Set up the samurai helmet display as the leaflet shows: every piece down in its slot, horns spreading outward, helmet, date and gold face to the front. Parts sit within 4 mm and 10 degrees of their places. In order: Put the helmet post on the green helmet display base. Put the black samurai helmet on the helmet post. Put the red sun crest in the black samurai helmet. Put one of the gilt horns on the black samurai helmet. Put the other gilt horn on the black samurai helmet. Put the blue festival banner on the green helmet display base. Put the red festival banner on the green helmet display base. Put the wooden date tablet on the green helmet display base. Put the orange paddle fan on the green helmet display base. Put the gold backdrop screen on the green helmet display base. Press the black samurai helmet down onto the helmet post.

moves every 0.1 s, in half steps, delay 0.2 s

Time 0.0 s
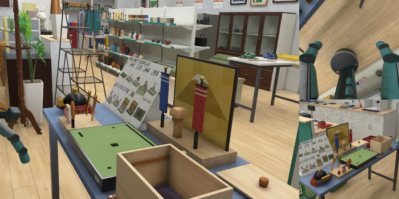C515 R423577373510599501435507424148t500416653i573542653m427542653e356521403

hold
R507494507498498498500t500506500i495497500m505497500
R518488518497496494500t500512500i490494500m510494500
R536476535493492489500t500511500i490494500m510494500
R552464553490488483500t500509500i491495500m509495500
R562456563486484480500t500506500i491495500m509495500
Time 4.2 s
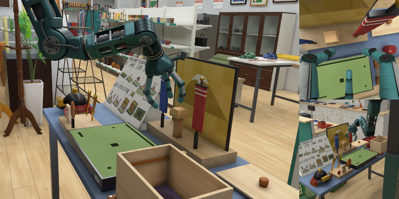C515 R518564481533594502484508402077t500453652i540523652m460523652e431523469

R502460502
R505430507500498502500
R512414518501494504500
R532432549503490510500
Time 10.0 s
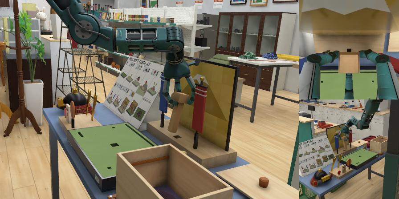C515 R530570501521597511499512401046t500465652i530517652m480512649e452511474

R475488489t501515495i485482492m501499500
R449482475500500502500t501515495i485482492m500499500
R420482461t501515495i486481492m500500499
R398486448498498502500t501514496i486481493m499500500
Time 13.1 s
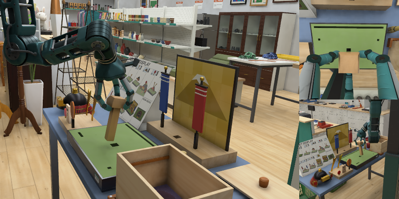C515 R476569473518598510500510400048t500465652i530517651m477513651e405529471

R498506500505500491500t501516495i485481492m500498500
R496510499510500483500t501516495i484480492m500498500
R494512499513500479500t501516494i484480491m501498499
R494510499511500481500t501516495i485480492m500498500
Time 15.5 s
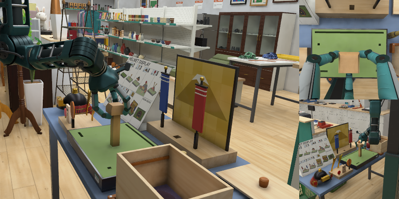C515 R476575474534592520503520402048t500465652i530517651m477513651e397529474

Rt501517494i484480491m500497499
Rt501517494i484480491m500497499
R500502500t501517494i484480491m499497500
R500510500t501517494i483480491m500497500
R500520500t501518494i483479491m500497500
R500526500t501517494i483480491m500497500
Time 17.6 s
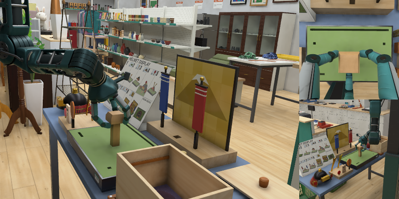C515 R475582474534592520503520402053t500463652i533519652m475514651e397529474

Rt500495500i505503500m490506501
Rt500499501i502501501m492504501
hold
hold
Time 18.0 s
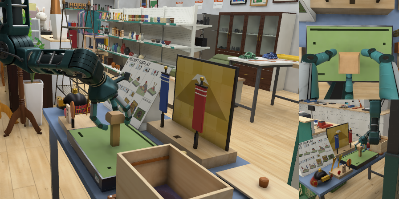C515 R475582474534592520503520402070t500455652i538522652m465520652e397529474

R500480500t500497500i503501500m496502500
R500458502t500503500i498499500m502499500
R492430515t500509500i493496500m508496500
R481414534496500503500t500512500i490494500m510494500
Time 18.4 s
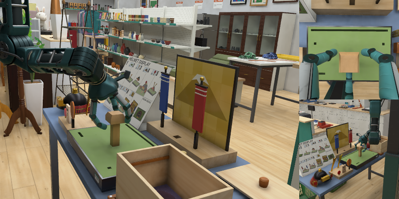C515 R475580474534592519503520402073t500455653i539523652m462522652e397529474

R465426568493498507500t500507500i490494500m509495500
R449452598491496509500t500506500i496497500m504498500
R441476615493494509500t500501500m501500500
R436488619497494510500t500507498i494496498m506496498
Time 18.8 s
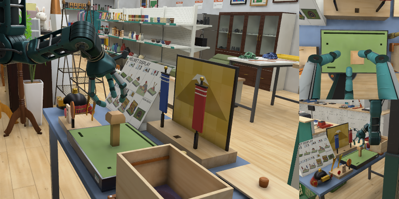C515 R470565483531594516503516401051t500466653i529517652m471517652e393529475

R436494621498494514500t500501500i498499500m501499500
R438496619500494518500t500505499i495497499m505497499
R438500619502492516500t500498501i501501501m499501501
R438504621504492515500
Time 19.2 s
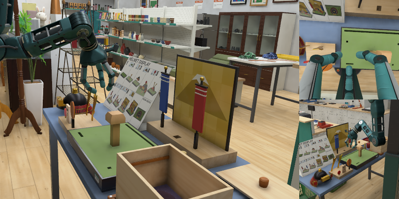C515 R457562508522597513505512401043t500471652i526515652m474515652e383527471

R436506621511492509500
R436508621518494502500
R434510619518494500500
R434512619516494502500
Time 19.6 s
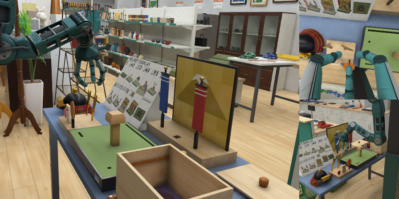C515 R444563532513598517509516402044t500469653i526515652m474515652e389528465

R438516619508494503500
R438518621501494504500
R438520623495494505500
R438522621491494505500
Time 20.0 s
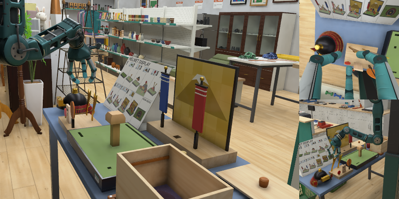C515 R431565557512596524513523403045t500469653i527515652m474515652e396529467

R443526612489494505500
R449530598489494505500
R462528572492496503500
R478524546496498501500
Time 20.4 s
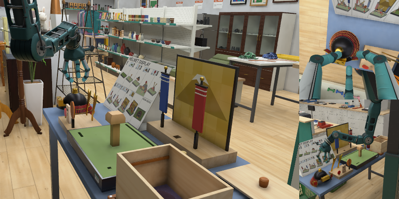C515 R418570580507598518516516403045t500469653i527515652m474515652e403528486

R489514521
hold
hold
hold
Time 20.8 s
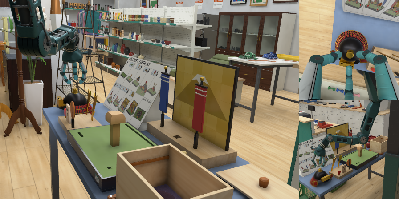C515 R414574588506599515517513402045t500469653i527515652m474515652e403525498

hold
hold
R502502502
hold
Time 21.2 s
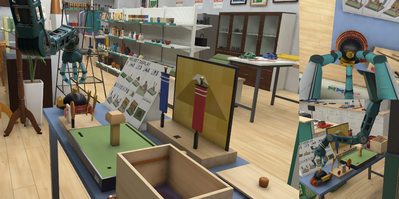C515 R414574588506599515517514402045t500469653i527515652m474515652e403525497

R502500500
hold
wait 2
R500514500500500502500
R498528500
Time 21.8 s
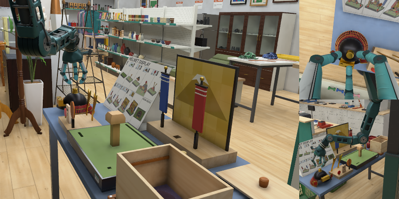C515 R414574589506599515517514402045t500469653i527515652m474515652e403525498

R500544498
R500550498500498500500t500503500i498499500m502499500
R500546498t500505500i496497500m504498500
R500532500t500505500
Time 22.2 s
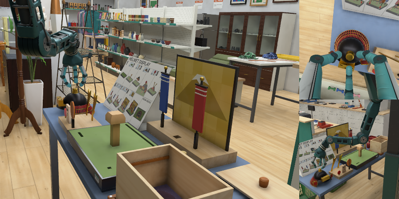C515 R414580589505599515517514402045t500469653i527515652m474515652e404525497

R500518500t500505500i496497500m504498500
Rt500505500i496497500m504498500
Rt500505500i496497500
Rt500505500i496497500m504498500
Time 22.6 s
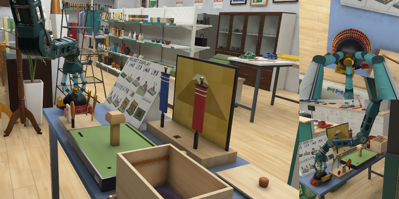C515 R414587588505599515518514403035t500475653i523513653m477513652e404525498

Rt500505500i495497500m504497500
Rt500500499i495497500m505497500
Ri499500499
Rt500500499i500500499m506496499
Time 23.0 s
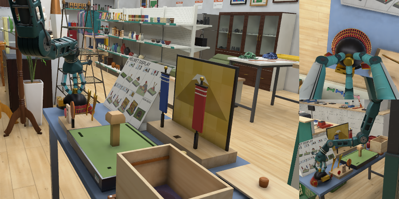C515 R414587588505599515518514403028t500479653i518510653m478513653e404525498

R502504502m507496499
hold
Rm507496499
Rm508496499
hold
Rm508495498
Rm509495498
Rm509495498
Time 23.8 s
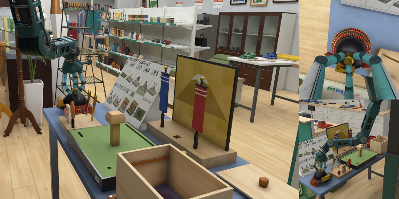C515 R413586588504599515518514403028t500478653i518511653m480512655e404525498

Rt500510496i488493494m514492493
Rt500520491i477486486m525486484
Rt500527485i469482477m533481474
R504502502i470482478m532482476
R504490502m531482477
R504474502i471482479
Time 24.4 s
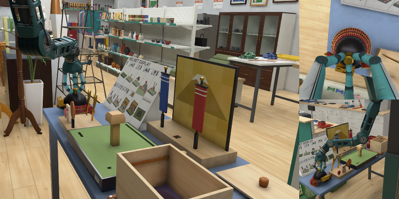C515 R413586588505599515518514403022t500479652i517510652m484509653e404525498

R501460504i471482479
R500456502
R498464498
hold
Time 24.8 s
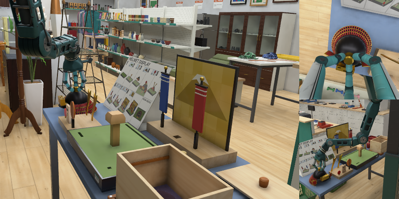C515 R414583589505599514518513402022t500480652i517510652m485509653e404525497

Ri471482479m530483478
Ri471481479
R500492500i471481479
R500478500i471481479
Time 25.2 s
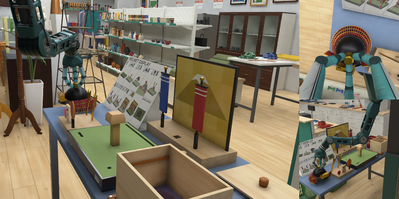C515 R414579588505599515518514403022t500480652i517510652m485509653e404525497

R498456498i471481479
R500428498i471481479m530483479
R500408498i471481478
R500392500i471481478
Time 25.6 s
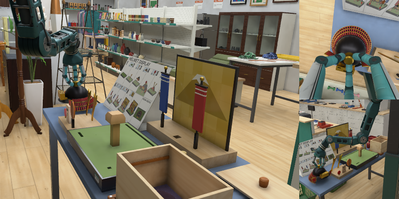C515 R414576589505599515518514403022t500480652i517510652m485509653e404525497

R500386500i471480478
R500388500i471480478
R500398498i471480478
R500420498i471480478
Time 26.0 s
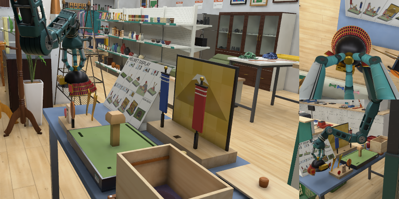C515 R414556589505599515518514403021t500480652i517510652m485509653e404524501

R500446500i471480478
R500472500t501525486i471480478
Rt501525486i471480478
R498492498t501525486i471480478
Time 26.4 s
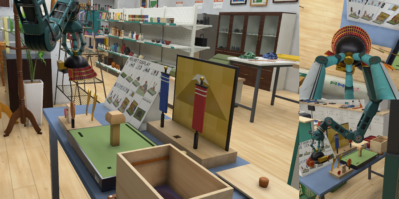C515 R414541589505599515518514403022t500480652i517510652m485509653e405522507

Rt501525486i471479478
Rt501525486i471479478 B499500499
Rt501525486i471479478 B493500493
Ri472479478m529483479 B480500481
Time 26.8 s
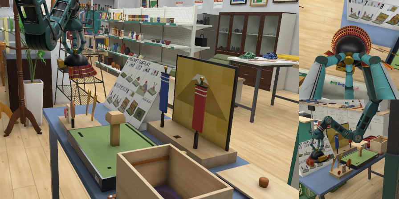C515 R414540589505599515518514403021t500480652i517510652m485509653e405521508

R499494494t501525486i472479478 B465501467
Rt501525486i471479478 B453502455
R492488487t501525486i471479478m529484480 B444503447
Ri471479478 B438503443
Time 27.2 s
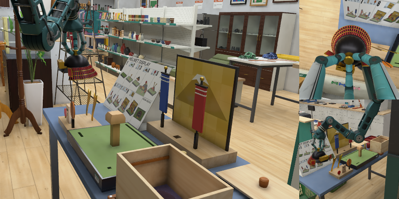C515 R415540584505599514513513402021t500480652i517510652m485509653e402521503

R498494498t501526485i471479477 B436503441
Rt501526485i471479477 B438503442
Rt501526485i471478477 B443503446
Rt501526485i471478477 B452502455
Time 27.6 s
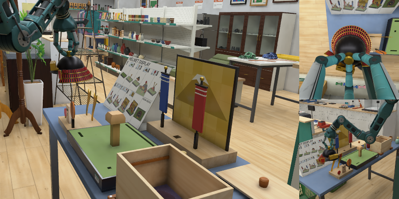C515 R413539562508599514497514401022t500480652i517510652m485509653e388521485

Rt501526485i471478477 B464501467
Rt501526485i471478477m528484481 B479501481
R503496504t501526485i471478477
Rt501526485i471478477
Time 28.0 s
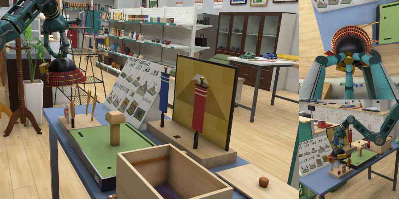C515 R409539545510599512484514402021t500480652i517510652m485509653e375521473

Rt501526485i471478477
Rt501526485i471478477
Rt501526485i471478477
Rt501526485i471478477
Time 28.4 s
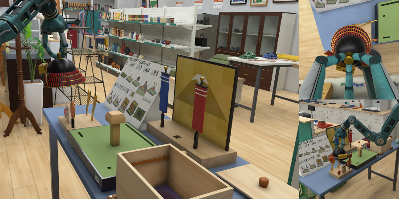C515 R410540545510599512483514402021t500480652i517510652m485509653e373521472

Rt501526485i471478477
Rt501526485i471478477m528485482
Rt501526485i471477477
Rt501526485i471477477
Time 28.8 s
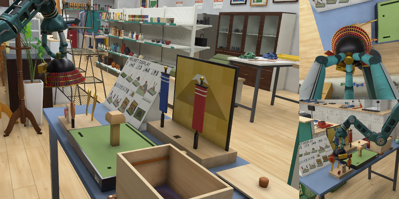C515 R409539544510599512483514402022t500480652i517510652m485509653e373521472

Rt501526485i471477477
R504488488500498500500t501526484i471477476
R517484476500496500500t501526485i471477476m527485482
R536482458500494500500t501526485i471477476m527485482
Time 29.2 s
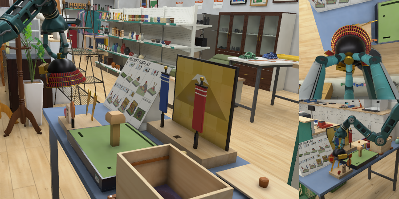C515 R410540544510599512483514402022t500480652i517510652m485509653e373521472

R552484444500492502500t501526485i471477476m527485482
R564490428498490502500t501525485i471477476
R573494417498486502500t501526485i471477476m527485482
R576498411498486502500t501525485i471477476m527485482
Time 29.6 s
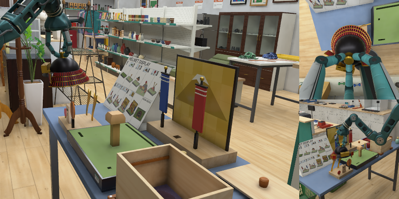C515 R416538537509599512487513402021t500480652i517510652m485509653e377521469

R578498413498486502500t501526485i471477476m527485482
R578500413498486502500t501526485i471477475m527485482
R578500413498486502500t501526485i471477475m527485482
R578500413498486502500t501525486i471477476m527485483
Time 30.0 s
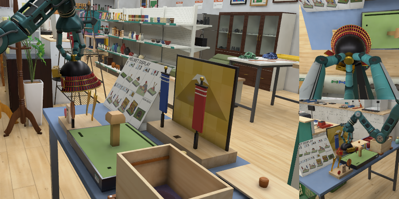C515 R432538520507599512496512401021t500480652i517510652m485509653e384521463

R578500413498486502500t501525486i471477476m527485483
R578500413498486502500t501526485i471477476m526485483
R578500413500486502500t501526485i471476476
R578498413500486498500t501526485i471476476
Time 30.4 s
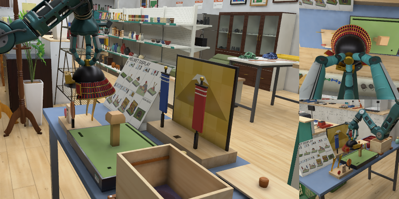C515 R448539502504599511506511401021t500480652i517510652m485509653e394518456

R576500413501486494500t501526485i471476475
R571506418498488498500t501526485i471476475m526486483
R566516426498488504500t501526485i471476475m526486483
R547530448497492506500t501526485i471476476m526486483
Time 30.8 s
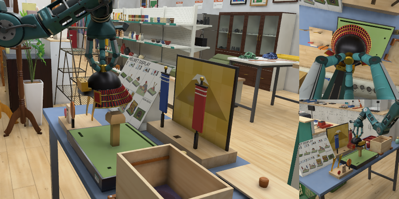C515 R464541484504599512517511402021t500480652i517510652m485509653e406512449

R524544473498496504500t501526485i471476475m526486483
R505546493t501526485i472477477m526486483
R498536500t501526485i471476475m526486483
R496520501500500500500t501526485i471476475m526486483
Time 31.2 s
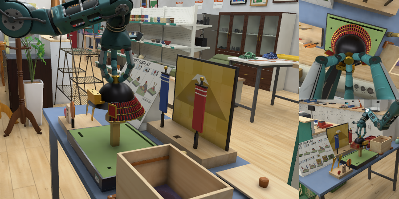C515 R475548472500599510522510403021t500480652i517510652m485509653e414506445

R498508500t501526485i471476475m526486483
Rt501526485i471476475m526486483
Rt501525485i471476475m526486483
R498494500t501526485i471476475m526486483
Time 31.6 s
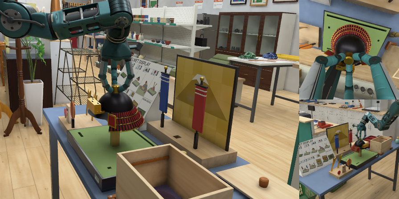C515 R475554473499599510522510403021t500480652i517510652m485509653e414507445

Rt501526485i471476475m525486483
Rt501526485i471476476m525486484
Rt501526485i471476475m525486484
Rt501526485i471476475m525486484
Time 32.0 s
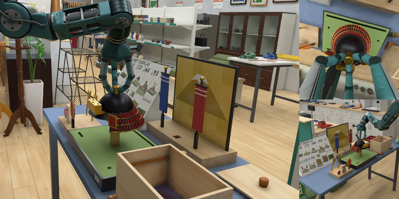C515 R475555473499599510522510403021t500480652i517510652m485509653e414507445

Rt501526485i471476475m525486484
Rt501526485i471476475m525487484
Rt501526485i471476475m525487484
R496492499t501526485i471476475m525487484
Rt501526485i471476475m525487484
R496492499t502526485i471476475m525487484
Rt502526485i471475475m525487484
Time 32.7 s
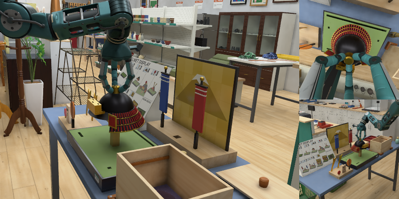C515 R475554473499599510522510403021t500480652i517510652m485509653e413507445

Rt502526485i472475475m525487484
Rt502526485i471475475m525487484
R498498500498500502500t502526485i471475475m525487484
R500508502496500503500t502526485i471475475m524487484
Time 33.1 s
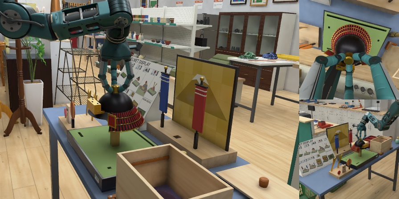C515 R474554473499599510522510403021t500480652i517510652m485509653e413507445

R502518502494498503500t502526485i472475476m524487485
R502524502t502526485i472475475m524487485
R500522500498500502500t502525485i471475475m524487485
R498520500t502526485i472475475m524487485
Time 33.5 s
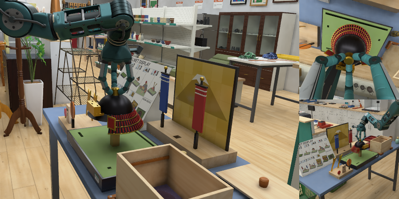C515 R475557473498600507523508403021t500480652i517510652m485509653e414506446

R498514500t502526485i471475475m524487485
R498506500t502526485i471475475m524487485
Rt502526485i472475475m524487485
Rt502526485i472475475m524488485
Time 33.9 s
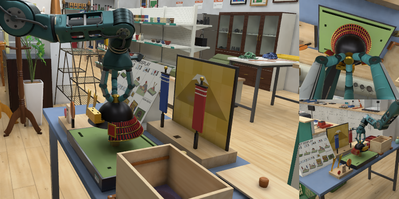C515 R475562473497600506523507403021t500480652i517510652m485509653e415505446

Rt502526485i472475475m524488485
Rt502526485i472475475m524488485
Rt502526485i472475475m524488485
R500496500t502526485i472475475m524488485
R504498501498500502500t502526485i472475475m524488485
R506500503496500503500t502526485i472475475m523488486
